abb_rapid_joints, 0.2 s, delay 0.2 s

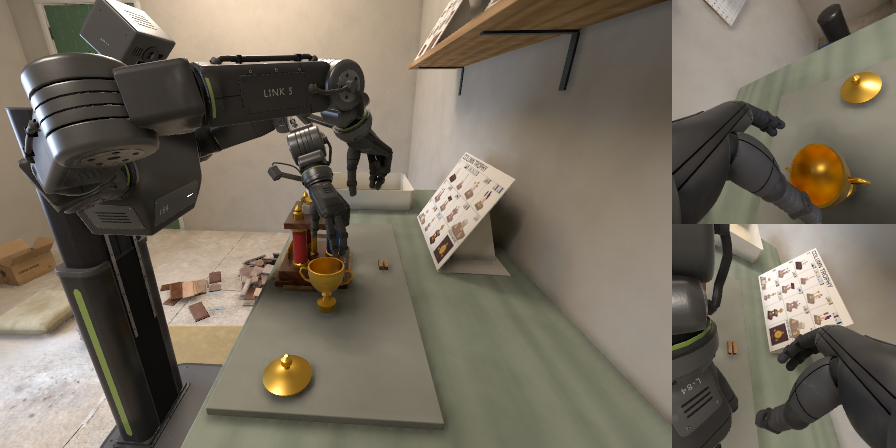R joints 119 40 -106 84 117 -58 -10, 585 -133 286, 0 1 -100, 64 77 1, 53, tips 13 6 105, 20 72 106, 6 72 105, -8 34 55, -18 33 50. L joints 110 4 -108 85 94 -43 29, 510 -151 176, 0 0 -100, -57 82 1, 81, tips 13 11 103, 20 -89 104, 5 -89 105, -8 -34 55, -18 -33 50. Torso joints 673. Base. Camera 567 -709 440, -6 93 -37, 100 6 0
T_ROB_R: MoveAbsJ [118.8,40.3,-106.2,84.3,117.1,-58.2,-9.7], vmax, fine, tool0;
T_ROB_R: g_MoveTo 53.4;
T_ROB_R: Set_thumb [12.6,6.1,104.7];
T_ROB_R: Set_index [19.6,72.3,105.6];
T_ROB_R: Set_middle [5.6,71.8,105.5];
T_ROB_R: Set_ring [-8.3,33.8,55.5];
T_ROB_R: Set_little [-18.0,33.1,49.6];
T_ROB_L: MoveAbsJ [110.2,4.3,-107.7,85.1,94.3,-43.0,29.5], vmax, fine, tool0;
T_ROB_L: g_MoveTo 80.6;
T_ROB_L: Set_thumb [12.7,10.5,103.2];
T_ROB_L: Set_index [19.9,-89.3,104.2];
T_ROB_L: Set_middle [5.3,-89.5,105.1];
T_ROB_L: Set_ring [-8.3,-33.6,55.2];
T_ROB_L: Set_little [-17.8,-33.0,50.1];
Set_torso [673.1];
Set_base [0.0,0.0,0.0];

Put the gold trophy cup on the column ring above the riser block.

T_ROB_R: MoveAbsJ [118.9,40.3,-106.2,84.4,117.0,-58.2,-9.6], vmax, fine, tool0;
T_ROB_R: g_MoveTo 53.3;
T_ROB_R: Set_thumb [12.7,6.8,104.7];
T_ROB_R: Set_index [19.6,72.1,105.6];
T_ROB_R: Set_middle [5.6,71.7,105.4];
T_ROB_R: Set_ring [-8.3,33.9,55.4];
T_ROB_R: Set_little [-17.4,33.2,48.9];
T_ROB_L: MoveAbsJ [109.1,4.0,-108.7,85.4,92.3,-41.5,30.9], vmax, fine, tool0;
T_ROB_L: Set_thumb [12.8,10.1,103.2];
T_ROB_L: Set_index [19.8,-88.6,104.0];
T_ROB_L: Set_middle [5.2,-89.1,104.9];
T_ROB_L: Set_ring [-8.5,-33.5,54.7];
T_ROB_L: Set_little [-17.3,-33.2,49.5];
Set_base [0.0,-0.1,0.0];
